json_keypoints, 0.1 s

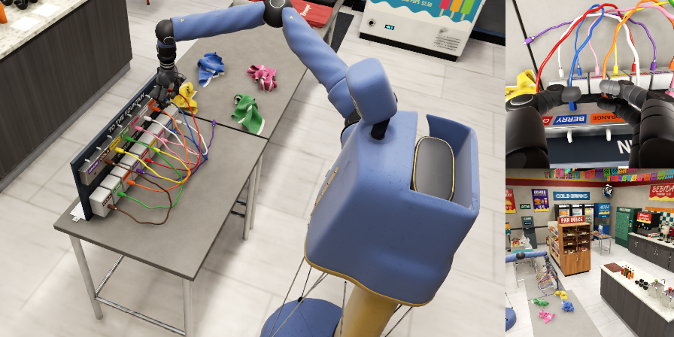R 913 -414 278, 1 -1 -100, 19 98 0, 26, tips 0 -25 159, 15 23 160, -15 23 160. Base. Camera 150 1082 1547, 16 -69 -71, -95 -31 8
{"arm": {"points": [911.2, -413.1, 398.2, 908.5, -436.2, 278.3, 917.0, -391.5, 278.1], "thumb": [0.0, -24.9, 158.8], "index": [15.2, 23.4, 160.0], "middle": [-15.2, 22.8, 160.0]}, "base": [0.0, 0.0, 0.000]}

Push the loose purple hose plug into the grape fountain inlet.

{"arm": {"points": [884.7, -461.1, 399.3, 876.3, -482.6, 279.3, 892.7, -440.4, 279.2], "thumb": [0.0, -25.0, 158.7], "index": [15.2, 23.6, 159.9], "middle": [-15.2, 23.5, 159.8]}, "base": [0.2, 0.0, 0.001]}
